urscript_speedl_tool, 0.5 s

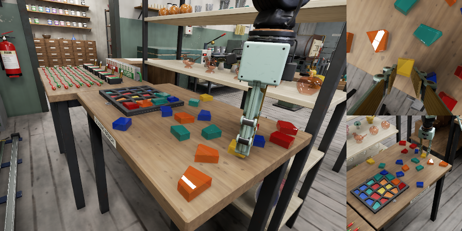R 204 233 414, 0 100 0, 52 0 85, 41. Camera 1073, 2 38 92, 100 -6 0

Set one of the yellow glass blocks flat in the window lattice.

speedl(in_tool([0.001, 0.000, -0.032, 0.00, 0.00, 0.00]), a=5)
rq_move(208)
